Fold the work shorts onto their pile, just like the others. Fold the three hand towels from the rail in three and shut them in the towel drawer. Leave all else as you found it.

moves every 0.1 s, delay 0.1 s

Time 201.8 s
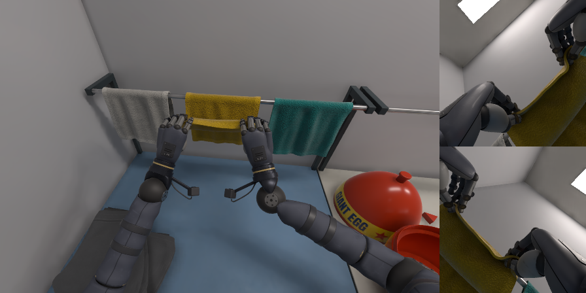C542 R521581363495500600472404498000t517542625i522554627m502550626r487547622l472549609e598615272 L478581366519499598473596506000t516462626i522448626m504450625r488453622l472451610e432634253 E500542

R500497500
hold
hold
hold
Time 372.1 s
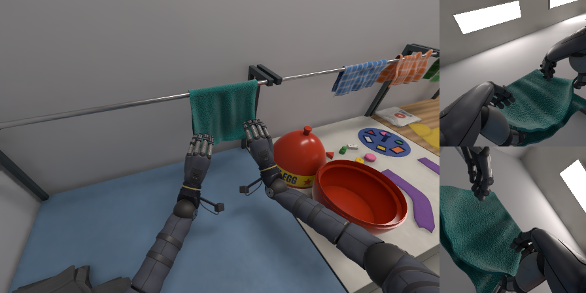C542 R527606385478497597474404491056t515511625i521582625m504582625r487583622l472585609e592615278 L490608368509497600473596506056t515489625i521418625m504418625r487417622l472415610e447636249 E500542

hold
hold
hold
hold
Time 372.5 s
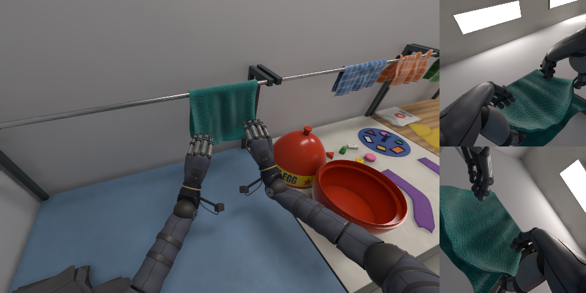C542 R527606385478497597474404491056t515511625i521582625m504582625r487583622l472585609e592615278 L490608368509497600473596506056t515489625i521418625m504418625r487417622l472415610e447636249 E500542

hold
hold
hold
hold
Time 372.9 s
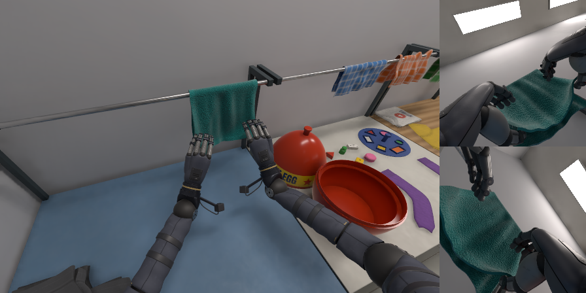C542 R527606385478497597474404491056t515511625i521582625m504582625r487583622l472585609e592615278 L490608368509497600473596506056t515489625i521418625m504418625r487417622l472415610e447636249 E500542

hold
hold
hold
hold
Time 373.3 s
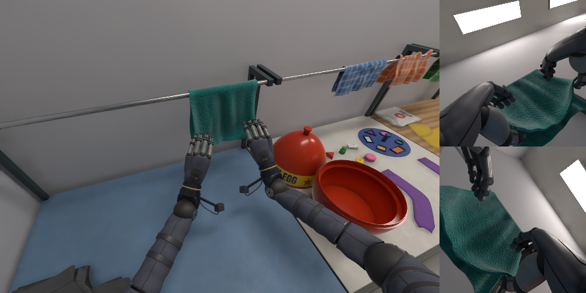C542 R527606385478497597474404491056t515511625i521582625m504582625r487583622l472585609e592615278 L490608368509497600473596506056t515489625i521418625m504418625r487417622l472415610e447636249 E500542

hold
hold
hold
hold
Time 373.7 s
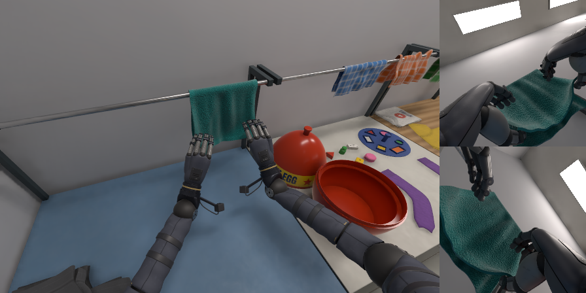C542 R527606385478497597474404491056t515511625i521582625m504582625r487583622l472585609e592615278 L490608368509497600473596506056t515489625i521418625m504418625r487417622l472415610e447636249 E500542

hold
hold
hold
hold
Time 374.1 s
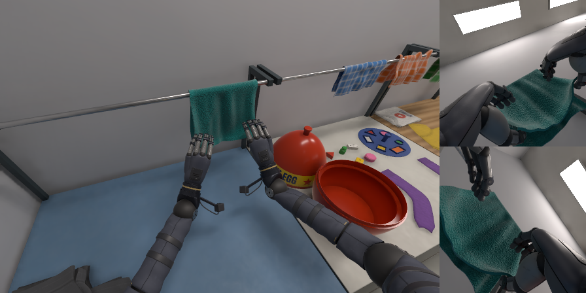C542 R527606385478497597474404491056t515511625i521582625m504582625r487583622l472585609e592615278 L490608368509497600473596506056t515489625i521418625m504418625r487417622l472415610e447636249 E500542

hold
hold
hold
hold
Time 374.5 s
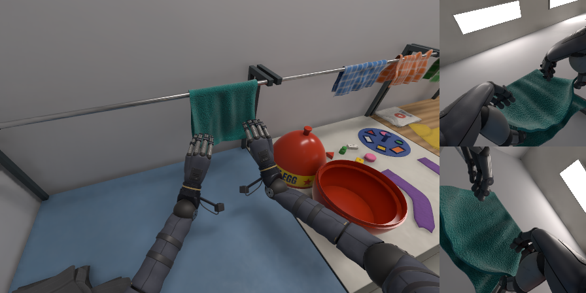C542 R527606385478497597474404491056t515511625i521582625m504582625r487583622l472585609e592615278 L490608368509497600473596506056t515489625i521418625m504418625r487417622l472415610e447636249 E500542

hold
hold
hold
hold
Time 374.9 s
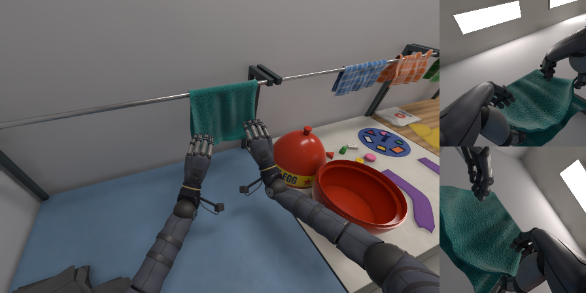C542 R527606385478497597474404491056t515511625i521582625m504582625r487583622l472585609e592615278 L490608368509497600473596506056t515489625i521418625m504418625r487417622l472415610e447636249 E500542

hold
hold
hold
R500499500t500502500i500498500m500498500r500498500l500498500 L499499500t500498500i500502500m500502500r500502500
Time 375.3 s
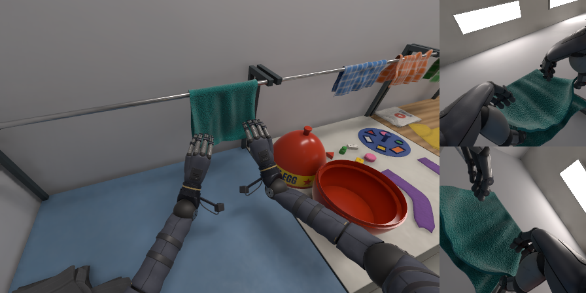C542 R527606385478497597474404491056t515511625i521582625m504582625r487583622l472585609e592615278 L490608368509497600473596506056t515489625i521418625m504418625r487417622l472415610e447636249 E500542

R501499501t500505500r500494500l500494500 Lt501495500r500506500l500506500
Rt501517498i500492499m500495499l500494500 L499499501t501484498i500508499m500504499
R500499501t500505500i500495500m500495500r500495500l500495500 L499499501t500496500i500505500m500505500r500505500l500503500
R500499501t500502500i500495500m500495500 L499499501t500498500i500505500m500505500r500503500l500503500
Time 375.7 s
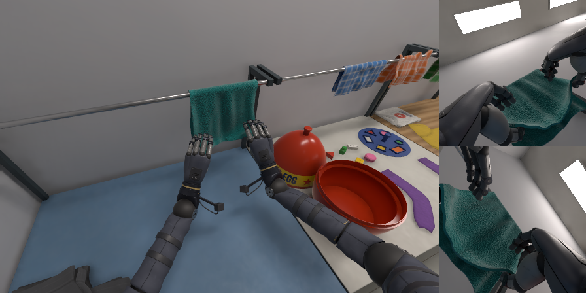C542 R527606385478497597474404491048t515517624i521579625m504580625r487578622l472580609e592615279 L490608368509496600473596506048t515483624i521421625m504420625r487422622l473420610e447636249 E500542

R500499501t500502500m500498500r500495500l500495500 L499499501t500497500m500502500r500505500l500505500
R501499501t500501500i500497500m500497500r500497500l500497500 Lt500498500i500503500m500503500r500503500l500501500
Rt500505500i500497500r500495500l500495500 L499500501t500495499i500503500r500505500l500505500
R501499501t501515497i500492499m500495499r500496500l500496500 L498500501t501485497i500509499m500506499r500504500l500505500
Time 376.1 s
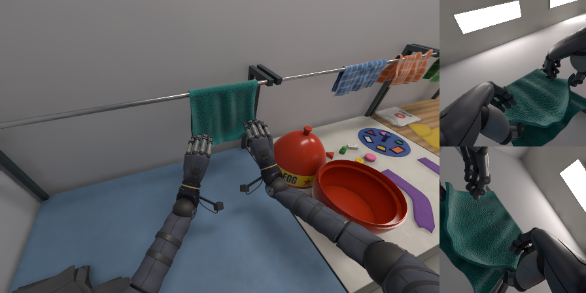C542 R527606385478497597474404491038t515522624i521574625m504575625r487573622l472575609e592614279 L490608369509496600473596506038t515478624i521426625m504425625r487427622l472424610e447636250 E500542

R500499501t500503500i500496500m500495500r500495500l500495500 L498499501t500497500i500504500m500505500r500505500l500503500
R500499501t500500501i500496500 Lt500500501i500504500m500505500l500504500
R500499501t499498502i500497501m500496501r500496500l500496500 L499499500t499502502i500503501m500504501r500504500l500505500
Rm500495500 L499500501m500504500
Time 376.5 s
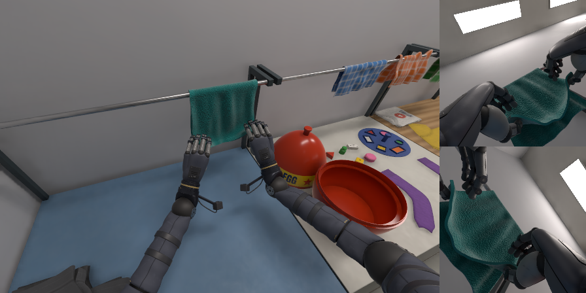C542 R527605386478497597474404491026t515528624i521568625m504570625r487568622l472570609e592614279 L489607369509497600473596506026t515472624i521432625m504431625r488432622l472428610e446636250 E500542

R500501501t500505500i500496500m500495500r500495500l500495500 Lt500493498i500503499m500502499r500505500l500505500
R501502501i500496500m500495500 L499502500t502481494i500510497m500506498r500506500l500506500
R501502500t501508498i500495499m500498500r500494500l500495500 L499502500t500496500i500505500m500504500
R501502500t500503500i500497500m500497500r500497500 L499503500t499502502i500501501
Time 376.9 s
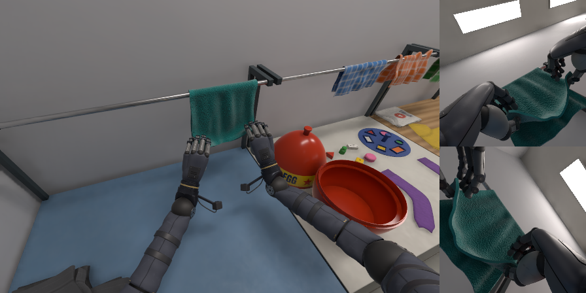C542 R528606386478497597474404491018t515531625i521564625m504564625r487563622l472565609e591614280 L489608369509497600473596506014t516465623i521437624m504435624r488437622l472435610e446636250 E500542

R501503500t500506498i500497499m500498499r500495500l500495500 L499503500t499506503i500500501m500503501r500504500l500504500
R500503500t501514495i500493497m500495498 L499503500t500500501i500503500m500504500r500503500
R500502500t500501500i500498500m500498500r500497500 Lt500497500m500504500
R500501500t501508497i500496499m500498499l500498500 L500501500t501490497i500504499m500502499r500503500l501503500
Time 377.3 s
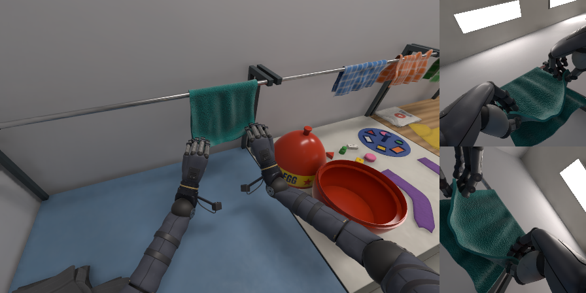C542 R528607386478497597474404491003t516541622i521558624m504560624r487558622l472560609e591614280 L488609370509496600473596506009t515465624i521441625m504441625r488442622l472441610e446636250 E500542

Rt502517493i499490497m500496499 Lt502478491i500510496m500505498r500504500l501503500
Rt503527486i499485494m500492497r500499500 Lt500497499i500501500m500501500l500503500
Lt501491496i500506498m500502499
Rt503525487i499484494r500498500l501498500 Lt502480491i499512495m500504498
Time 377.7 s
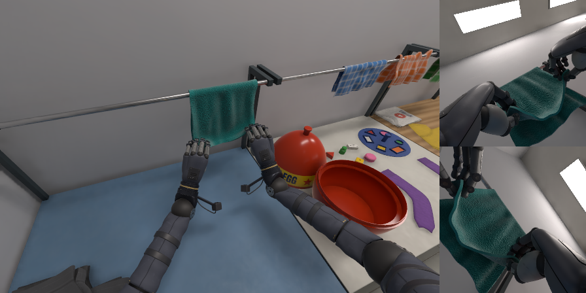C542 R528607386478497597474404491000t515543621i521558624m504556623r487556622l472558609e591614280 L488609370509497600473596506000t515458622i521443625m504444624r488446622l472444610e446636250 E500542

Rm501495498r500498500 Lt504472486i499517493m500507497
Rt504524487i499483493r500498500 Li499516493
Rt504525487i500482493m501494498r500498500l500498500 Li499517493r500501500l500501500
L500501500m501507497r500502500l500502500
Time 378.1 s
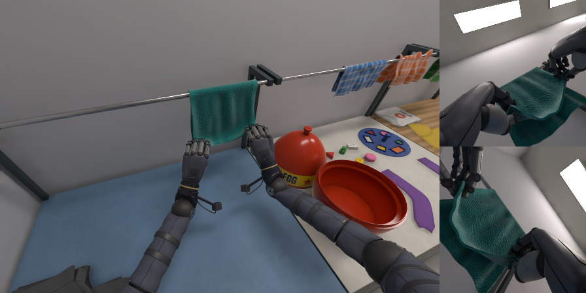C542 R528607386478497597474404491000t515544621i520558625m504556623r487554622l473556609e591614280 L488609370509497600473596506000t516456622i522443625m504445624r488446622l472444610e446636250 E500542

Lt503473485i498518492
Ri498482492m500493497r500499500l500499500 Li498519492m501508497
hold
hold
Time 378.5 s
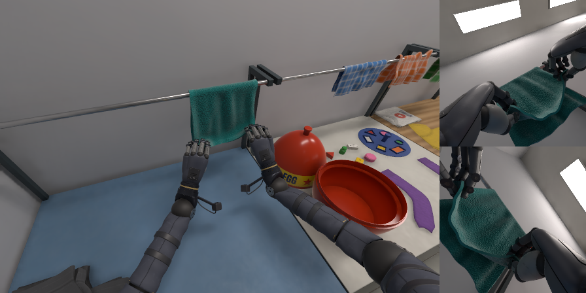C542 R528607386478497597474404491000t515545621i521557625m504556624r487553622l473555609e591614280 L488610370509497600473596506000t517456622i522443625m505445624r488448622l472446610e446636250 E500542

Lr500501500l501501500
hold
R500498497 L499497498
R500493492498501500500 L499492495498501501500
R500487485497502500500 L498486492497502501500
